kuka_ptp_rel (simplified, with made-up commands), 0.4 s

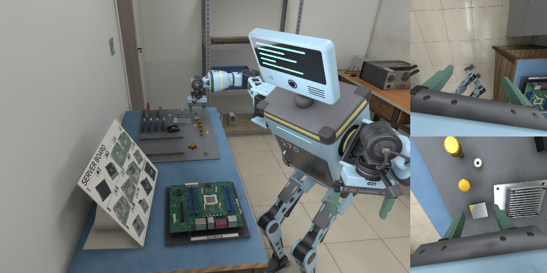R joints 116 127 -88 99 -87 87 -88, 161 -707 35, 0 0 -100, 87 -49 0, 62. L joints 153 75 -87 118 114 -115 93, 380 379 225, -1 0 -100, 71 -71 -1, 110. Torso joints 324. Base. Camera 1019 610 751, -50 -72 -48, -82 57 -1

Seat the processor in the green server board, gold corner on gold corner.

R: PTP_REL {A1 -0.02, A2 0.01, A3 -0.40, A4 0.04, A5 -0.05, A6 -0.42, A7 0.01}
R: GRIP(22.3)
